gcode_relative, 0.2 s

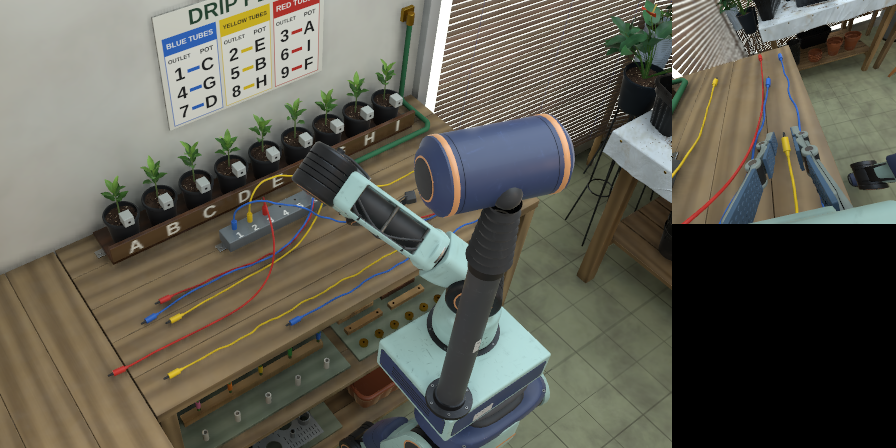R 384 -187 55, 3 -71 -70, -100 -3 -1, 26. Base. Camera -536 780 1486, 54 -41 -73, -58 -82 4

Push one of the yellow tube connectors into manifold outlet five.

G91 G1 X1.6 Y1.9 Z-6.1 A0.2 B0.2 C-0.2 S26.4
